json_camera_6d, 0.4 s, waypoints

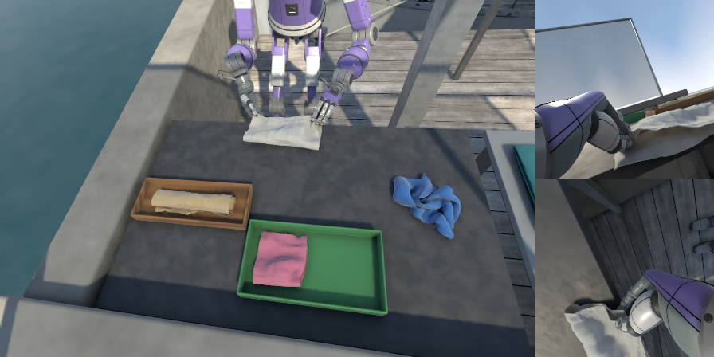R -50 -252 1135, 46 83 -32, 1 36 93, 7, tips 15 36 124, 21 57 126, 4 58 125, -13 57 122. L 180 -224 1076, -45 86 25, 19 -18 97, 0, tips 13 -41 124, 22 -48 125, 3 -47 126, -13 -47 122. Base. Camera 1647, -11 -52 -85
{"right": {"position": [-0.050, -0.252, 1.135], "rotation": [-0.889, 0.429, -0.158, 0.008, 0.360, 0.933], "gripper": 0.007, "thumb": [0.015, 0.036, 0.124], "index": [0.021, 0.057, 0.126], "middle": [0.004, 0.058, 0.125], "ring": [-0.013, 0.057, 0.122]}, "left": {"position": [0.180, -0.224, 1.076], "rotation": [-0.873, -0.482, 0.077, 0.185, -0.182, 0.966], "gripper": 0.000, "thumb": [0.013, -0.041, 0.124], "index": [0.022, -0.048, 0.125], "middle": [0.003, -0.047, 0.126], "ring": [-0.013, -0.047, 0.122]}, "base": [0.000, 0.000, 0.000]}

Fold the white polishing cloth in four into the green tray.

{"right": {"position": [-0.049, -0.250, 1.137], "rotation": [-0.890, 0.428, -0.157, 0.008, 0.360, 0.933], "gripper": 0.000, "thumb": [0.015, 0.043, 0.125], "index": [0.021, 0.047, 0.125], "middle": [0.004, 0.050, 0.125], "ring": [-0.013, 0.048, 0.122]}, "left": {"position": [0.180, -0.224, 1.076], "rotation": [-0.871, -0.486, 0.077, 0.191, -0.191, 0.963], "gripper": 0.000, "thumb": [0.018, -0.066, 0.113], "index": [0.019, -0.033, 0.118], "middle": [0.005, -0.040, 0.121], "ring": [-0.013, -0.047, 0.122]}, "base": [0.000, 0.000, 0.000]}
